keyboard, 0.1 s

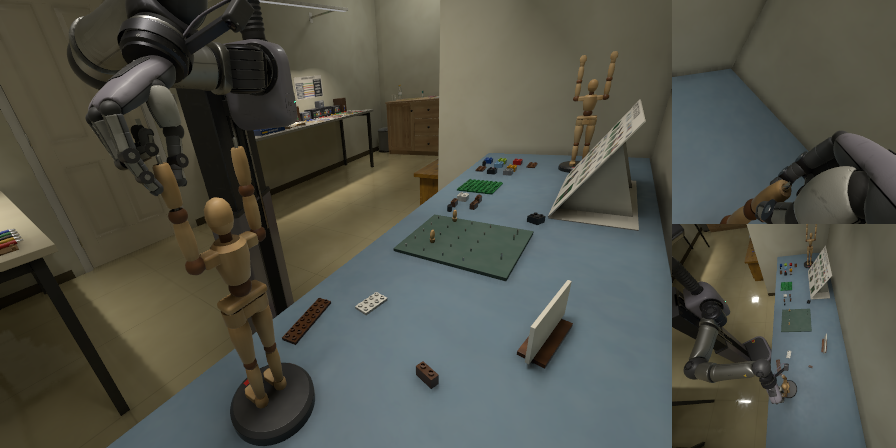R -171 62 292, 17 98 -11, -51 -1 -86, 3, tips 12 29 105, 13 53 106, 6 37 57, -8 35 50. Base. Camera 1143, -5 40 91, 99 12 0

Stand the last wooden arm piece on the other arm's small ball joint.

> x3
